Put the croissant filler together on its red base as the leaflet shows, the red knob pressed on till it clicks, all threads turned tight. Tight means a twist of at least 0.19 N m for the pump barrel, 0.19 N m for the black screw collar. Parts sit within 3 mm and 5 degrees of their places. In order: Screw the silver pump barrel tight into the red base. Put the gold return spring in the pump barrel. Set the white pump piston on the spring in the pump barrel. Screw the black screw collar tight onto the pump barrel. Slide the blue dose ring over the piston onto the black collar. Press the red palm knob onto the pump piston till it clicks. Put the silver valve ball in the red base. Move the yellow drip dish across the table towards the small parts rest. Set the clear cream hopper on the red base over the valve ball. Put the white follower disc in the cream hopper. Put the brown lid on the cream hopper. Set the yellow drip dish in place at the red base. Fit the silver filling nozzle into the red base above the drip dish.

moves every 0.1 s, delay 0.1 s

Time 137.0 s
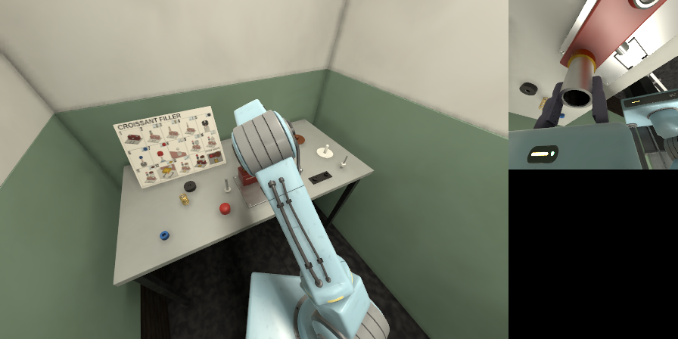C545 R495624392500600500598500479041e503546315 E505545

hold
R500500499500500500500
hold
hold
hold
R500500500500500500500
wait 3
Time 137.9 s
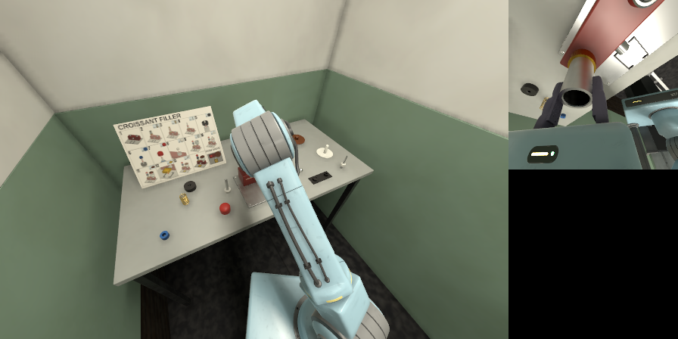C545 R495624392500600500598500478041e502546315 E505545

R500500500500500500512
hold
hold
hold
R500500500500497500500
R502499501500487500500e499501501
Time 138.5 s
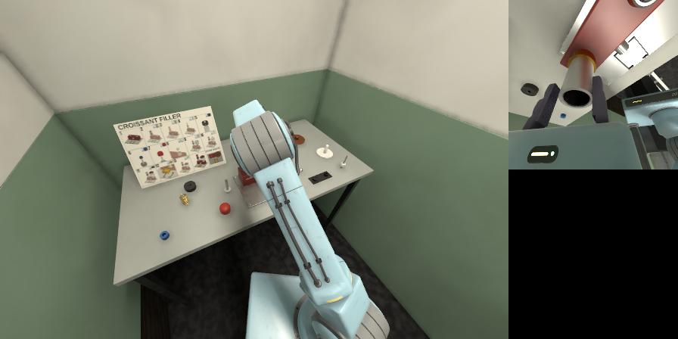C545 R495624392500600500597500478053e502546315 E505545

R503498503500476500500
R502499507500463500500
R500500510500453500500
R497500510500449500500
R494500509500448500500
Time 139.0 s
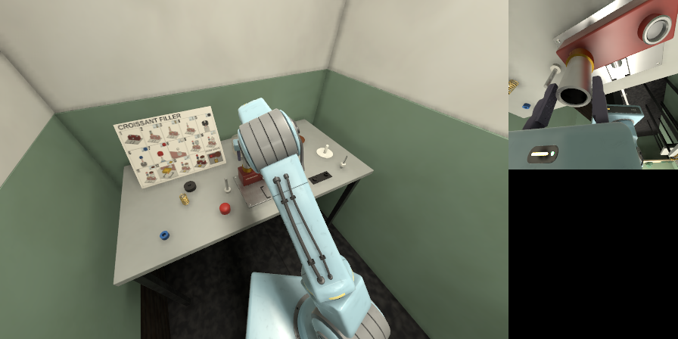C545 R496624395500600500595500531053e506546318 E505545

R493500508500448500500
R491501507500448500500
R490500505500448500500
R490500503500447500500
R489500500500448500500
